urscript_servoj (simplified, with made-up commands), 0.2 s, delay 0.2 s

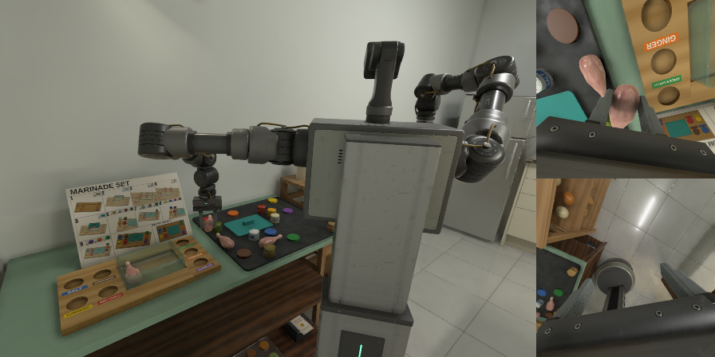R joints 133 25 -129 88 -74 39 145, 561 -279 1179, 0 0 -100, 0 -100 0, 110. L joints 81 108 -105 126 -69 -11 125, 186 571 883, 0 0 -100, -35 94 0, 41. Torso joints 766. Base. Camera -735 135 1402, 93 19 -30, 21 -98 3
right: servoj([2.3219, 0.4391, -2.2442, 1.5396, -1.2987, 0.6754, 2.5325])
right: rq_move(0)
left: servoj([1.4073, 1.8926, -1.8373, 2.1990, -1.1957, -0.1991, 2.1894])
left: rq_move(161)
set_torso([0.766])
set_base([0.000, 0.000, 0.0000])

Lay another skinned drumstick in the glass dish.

right: servoj([2.3225, 0.4396, -2.2437, 1.5411, -1.2989, 0.6748, 2.5333])
left: servoj([1.3911, 2.1840, -1.8891, 2.1373, -1.1197, -0.1536, 2.0817])
left: rq_move(183)
set_base([0.000, 0.000, -0.0001])
